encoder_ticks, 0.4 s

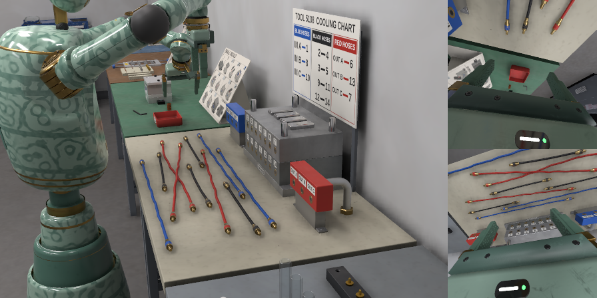R joints 129 39 -100 101 -103 118 -159, 440 -179 360, 0 0 -100, 0 100 0, 110. L joints 112 43 -111 109 -135 123 -69, 453 284 196, 0 42 -91, -100 -1 0, 110. Torso joints 356. Base. Camera 128 -1771 656, 22 92 -32, 97 -24 -4
3521,2491,905,3196,880,3394,239,110,3328,2535,785,3284,509,3450,1261,110,356,0,0,2048

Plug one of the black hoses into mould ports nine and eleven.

3490,2487,919,3228,860,3358,362,97,3316,2532,781,3288,499,3439,1272,97,356,0,0,2048
